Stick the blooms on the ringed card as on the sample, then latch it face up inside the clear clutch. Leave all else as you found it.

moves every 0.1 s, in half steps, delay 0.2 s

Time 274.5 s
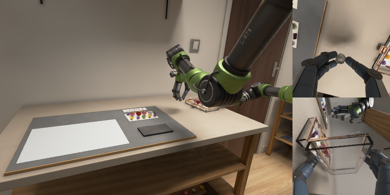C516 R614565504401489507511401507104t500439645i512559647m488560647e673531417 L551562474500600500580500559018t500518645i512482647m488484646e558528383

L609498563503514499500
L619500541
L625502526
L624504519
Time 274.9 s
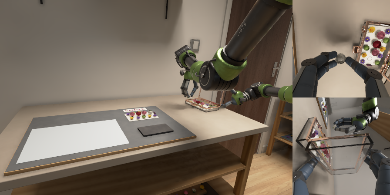C516 R614565504401489507511401507104t500439645i512560647m488560647e673531417 L567561490500600500588500548018t500518645i512482647m488484646e563519397

Rt500511502i500489502m500491501 L610508516
L589514511
L555524507
L529530502
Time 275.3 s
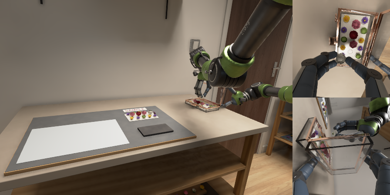C516 R614565504401489507511401507104t500439645i512560647m488560647e673531417 L587562494500600500588500547018t500518645i512483647m488484646e571517400

L509524500
L501514498
L499504497
hold
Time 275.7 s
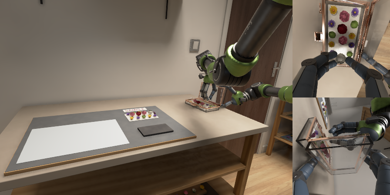C516 R614565504401489507511401507104t500439646i512560647m488560647e673531417 L595567495500600500588500547018t500518645i512483647m488484646e574517400

hold
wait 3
L497496496
hold
hold
